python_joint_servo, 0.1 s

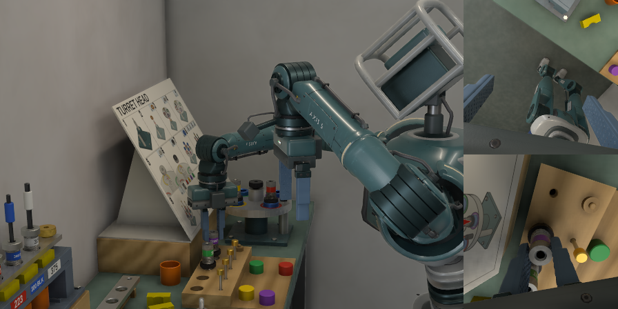R joints 94 27 -91 84 -87 90 -63, 516 -107 1074, 1 1 -100, -86 -50 -1, 25. L joints 159 71 -116 118 129 -115 71, 280 320 1293, -1 0 -100, 34 -94 0, 110. Torso joints 480. Base. Camera 152 1551 1670, 18 -96 -23, -98 -18 -1
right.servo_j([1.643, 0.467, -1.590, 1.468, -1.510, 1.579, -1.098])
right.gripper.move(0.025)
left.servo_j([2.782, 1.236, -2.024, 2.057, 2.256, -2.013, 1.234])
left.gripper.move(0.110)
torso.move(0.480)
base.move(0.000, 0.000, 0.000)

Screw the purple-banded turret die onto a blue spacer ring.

right.servo_j([1.718, 0.469, -1.580, 1.455, -1.447, 1.632, -1.117])
right.gripper.move(0.016)
left.servo_j([2.782, 1.238, -2.024, 2.059, 2.255, -2.013, 1.235])
